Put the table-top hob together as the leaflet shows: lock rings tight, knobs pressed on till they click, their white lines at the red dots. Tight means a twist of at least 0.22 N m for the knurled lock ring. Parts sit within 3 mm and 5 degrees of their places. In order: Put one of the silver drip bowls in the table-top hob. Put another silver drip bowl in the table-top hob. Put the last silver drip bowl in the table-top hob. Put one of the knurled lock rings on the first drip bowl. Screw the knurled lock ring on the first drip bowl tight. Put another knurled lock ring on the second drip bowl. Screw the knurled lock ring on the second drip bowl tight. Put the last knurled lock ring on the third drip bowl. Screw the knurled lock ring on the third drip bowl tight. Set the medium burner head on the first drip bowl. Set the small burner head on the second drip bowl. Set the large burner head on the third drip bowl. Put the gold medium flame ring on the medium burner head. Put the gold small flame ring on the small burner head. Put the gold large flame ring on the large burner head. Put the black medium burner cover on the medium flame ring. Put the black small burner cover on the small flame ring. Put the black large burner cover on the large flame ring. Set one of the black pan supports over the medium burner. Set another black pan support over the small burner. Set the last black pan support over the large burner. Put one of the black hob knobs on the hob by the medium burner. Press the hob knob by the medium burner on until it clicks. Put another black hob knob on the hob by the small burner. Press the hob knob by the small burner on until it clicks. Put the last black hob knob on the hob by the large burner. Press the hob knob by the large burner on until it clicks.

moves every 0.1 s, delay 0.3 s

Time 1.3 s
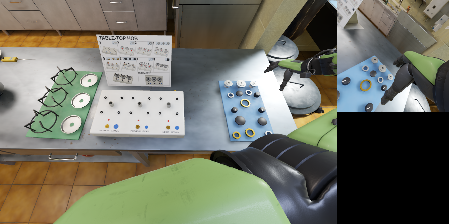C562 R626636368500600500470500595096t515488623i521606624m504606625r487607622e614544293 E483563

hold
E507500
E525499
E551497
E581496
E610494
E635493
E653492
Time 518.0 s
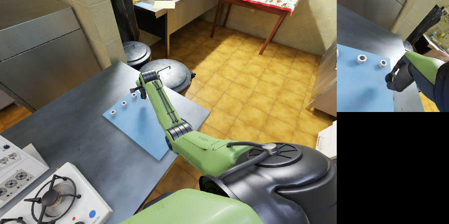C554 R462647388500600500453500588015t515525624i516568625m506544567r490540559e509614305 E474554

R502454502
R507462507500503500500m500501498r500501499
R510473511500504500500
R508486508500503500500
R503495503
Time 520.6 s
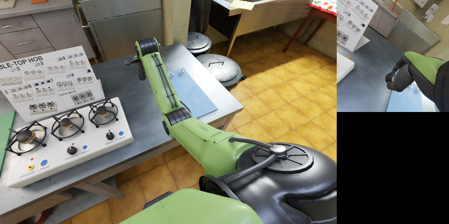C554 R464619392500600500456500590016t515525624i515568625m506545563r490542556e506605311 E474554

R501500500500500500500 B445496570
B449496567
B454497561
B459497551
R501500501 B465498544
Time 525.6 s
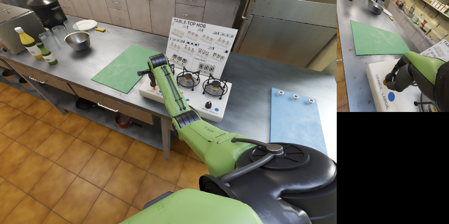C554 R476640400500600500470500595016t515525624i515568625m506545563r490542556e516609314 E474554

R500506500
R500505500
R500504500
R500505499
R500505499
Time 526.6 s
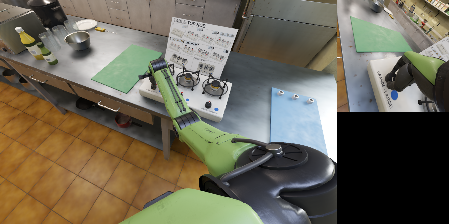C554 R476645400500600500470500595016t515525624i515568625m506545563r490542556e516610313 E474554

hold
Rt501510498i501490498
Rt501500500i500499500
Rt500499500i500501500
Rt500498500i500503500
Rt500497500i501503500
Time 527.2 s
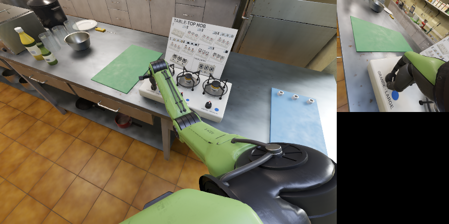C554 R476646400500600500470500595017t515524624i515568626m506545563r490542556e516610313 E474554

Rt500492500i500508500m500499503r500499502
Rt500491500i500510500m500499506r500499505
Rr500498506
Rm500500506r500499506
Ri500501500m500500506r500499505
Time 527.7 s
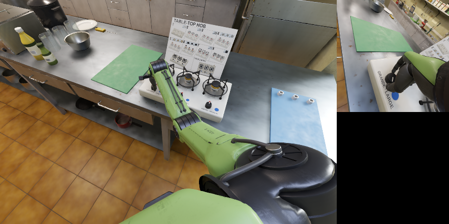C554 R476646400500600500470500595029t515517624i515577626m506544566r490541558e516610313 E474554

Rt500499500
Rr500500502
Rm500500501
hold
hold
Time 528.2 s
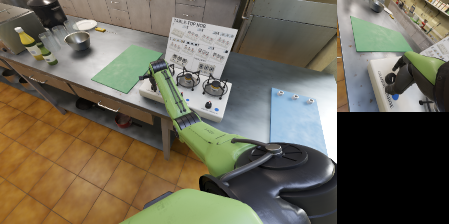C554 R476645400500600500470500595034t515513624i515581626m506543574r490540566e516610313 E474554

R507501498500502500500
R515501497500504500500
R517501493500504500500
R514500491500504500500
R506500491500501500500
R499500495
R494500500500498500500
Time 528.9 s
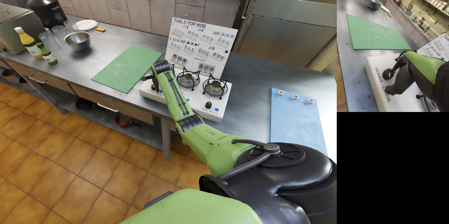C554 R481646398500600500474500597034t515513624i515581626m506543574r490540566e520614310 E474554

R492500503
R490500504499498500500
R490500502500497500500i500499500
R490500500500497500500
R491500498500497500500i500498500
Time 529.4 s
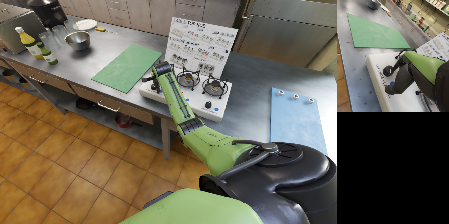C554 R480646397500600500473500596034t515513624i515582626m506543574r490540566e519613310 E474554

R491499496500497500500
R492500495500497500500
R493500498500498500500
R496500502
R504499508500502500500
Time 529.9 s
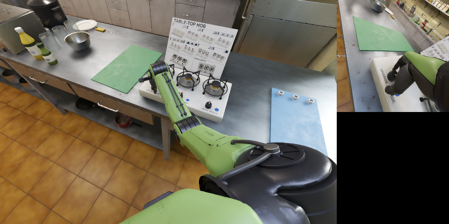C554 R475646397500600500468500595034t515513624i515581626m506543574r490540566e516613310 E474554

R512500511500504500500i500501500
R511500509500504500500
hold
hold
hold
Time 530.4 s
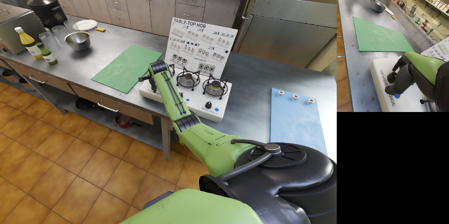C554 R477646400500600500470500595034t515513624i515580626m506543574r490540566e517611312 E474554

hold
hold
R501500495
R502500492
R500500493
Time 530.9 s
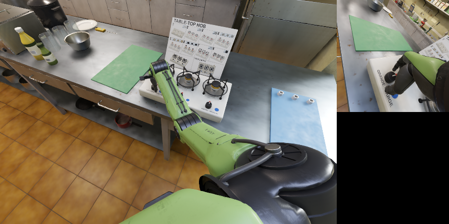C554 R477646400500600500471500596034t515513624i515581626m506543574r490540566e517611312 E474554

R498500497500499500500
R497500502
R498500505i500499500
R500500505500501500500
R503500504
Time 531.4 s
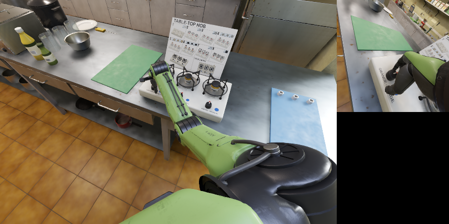C554 R477646398500600500470500595034t515513624i515581626m506543574r490540566e517612311 E474554

R503499503
hold
hold
hold
hold
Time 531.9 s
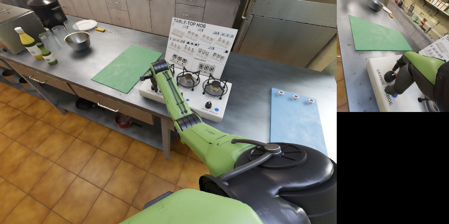C554 R478646400500600500471500596034t515513624i515581626m506543574r490540566e517611312 E474554

R500493500
R500487499
R501486493
R502490485
R503496482
R502501485
R501502492
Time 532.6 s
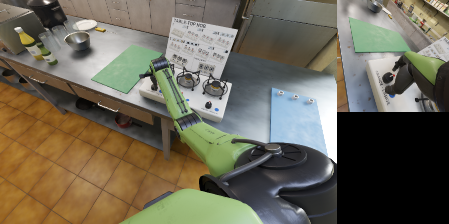C554 R478641398500600500471500596034t515513624i515581626m506543574r490540566e518612311 E474554

hold
R499500500
hold
hold
R500502500
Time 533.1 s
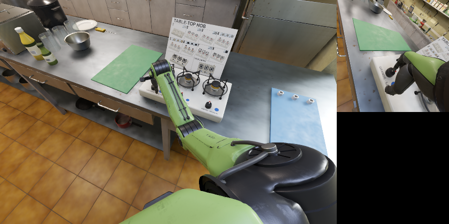C554 R479641393500600500471500596034t515513624i515581626m506543574r490540566e519615308 E474554

R500504500
R500505500
R500505499
R500506499
R500508499
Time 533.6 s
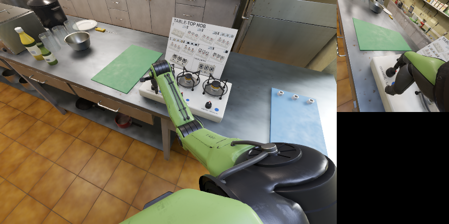C554 R479642393499600500471499596034t515513624i515581626m506543574r490540566e519615308 E474554

hold
hold
R500496500i501500500
R500484500
R501466499
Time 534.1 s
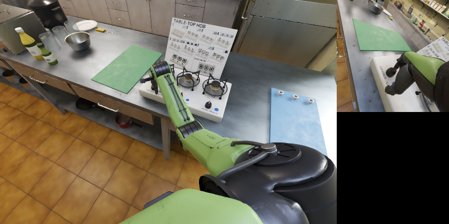C554 R479642394499600502471498596034t515513624i514580625m506543574r490540566e519616308 E474554

R503456493
R509458480499502500500
R515467468
R520481460499503499500
R522492456499503499500
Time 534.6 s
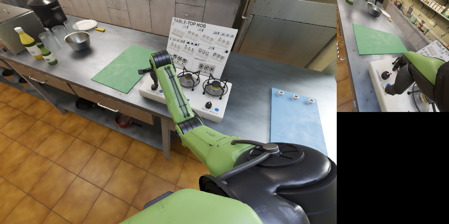C554 R481626389500600500472500596034t515513624i515581625m506543574r490540566e519613310 E474554

R520499459498502499500
R515500466498502499500
R509500481
R503501494
hold
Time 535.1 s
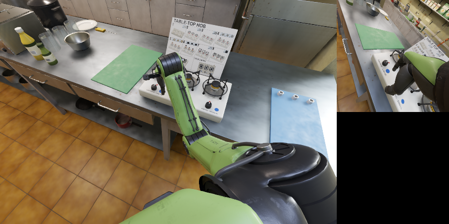C554 R491621369501600499476501597034t515513624i515581625m506543574r490540566e526622301 E474554

hold
hold
hold
hold
hold
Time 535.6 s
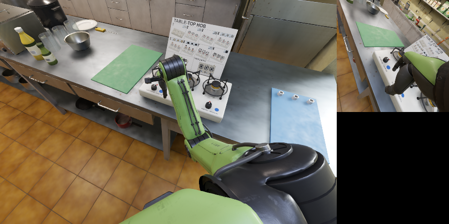C554 R492621367501600498477502597034t515513624i515581625m506543574r490540566e527622300 E474554

hold
hold
hold
hold
hold
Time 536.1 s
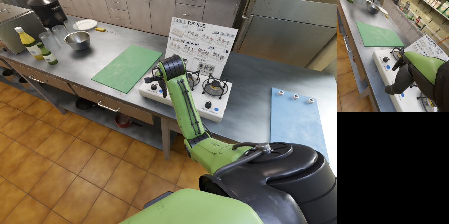C554 R492621367501600498477502597034t515513624i515581625m506543574r490540566e527622300 E474554

done
